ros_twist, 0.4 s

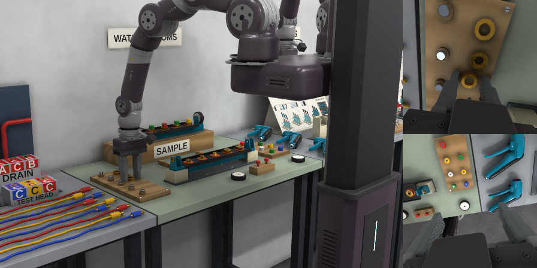R 377 -356 1076, 0 0 -100, 0 -100 0, 94. L 461 285 829, 1 0 -100, 0 -100 0, 38. Base. Camera -739 1107 1298, 71 -66 -23, -68 -73 0

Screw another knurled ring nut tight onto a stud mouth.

right_twist: {linear: {x: 0.000, y: 0.000, z: 0.000}, angular: {x: 0.00, y: 0.00, z: 0.00}}
right_gripper: {position: 0.094}
left_twist: {linear: {x: 0.001, y: 0.000, z: 0.010}, angular: {x: 0.00, y: 0.00, z: 0.00}}
left_gripper: {position: 0.000}
cmd_vel: {linear: {x: 0.000, y: 0.000}, angular: {z: 0.000}}
